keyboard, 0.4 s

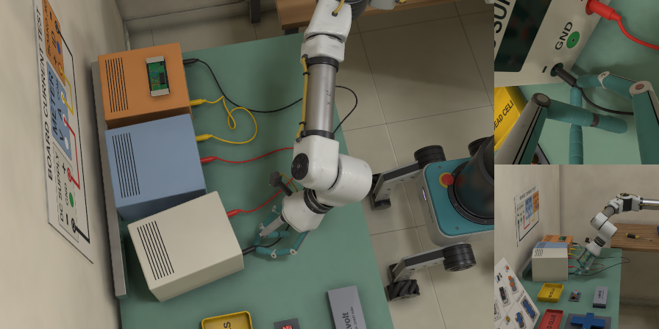R -9 1311 339, -55 81 -22, 75 59 30, 33, tips 0 53 155, 7 3 199, -7 3 199. Camera 1351, -2 93 37, 100 2 0

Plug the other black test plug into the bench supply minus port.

> a8 r4 s3 z7
